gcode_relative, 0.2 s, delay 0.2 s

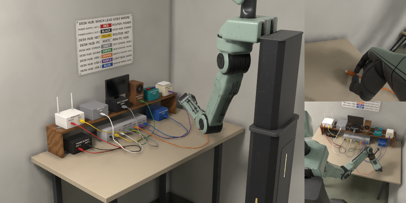R 447 -466 799, 15 -27 -95, -87 -49 0, 0, tips 22 43 128, 24 69 131, 8 53 77, -14 50 69. Base. Camera -680 1600 1760, 56 -76 -32, -80 -59 0

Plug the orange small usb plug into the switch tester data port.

G91 G1 X5.1 Y3.4 Z8.7 A0.0 B0.0 C2.0 S0.0
